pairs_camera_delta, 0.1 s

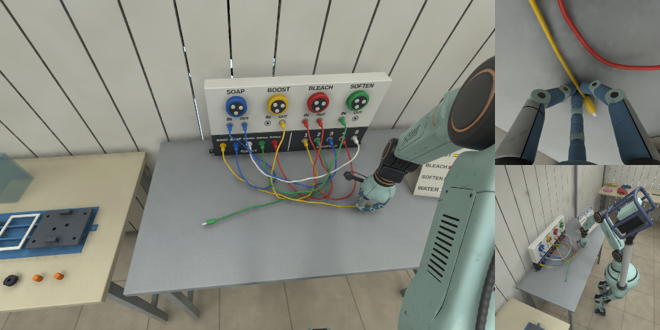R 395 139 756, 1 66 76, 84 -42 35, 7, tips 0 -11 148, 12 6 148, -9 4 148. Base. Head -6 49. Camera 676, 0 -66 -75

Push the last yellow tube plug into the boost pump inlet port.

position x=+1 y=+1 z=+2 rotation rx=-0.1 ry=+0.0 rz=+0.0 grip=-7 thumb thumb_x=+0 thumb_y=+6 thumb_z=-1 index index_x=-5 index_y=-2 index_z=-1 middle middle_x=+8 middle_y=-3 middle_z=-1 | base forward=+0 left=+0 turn_left=+0.0
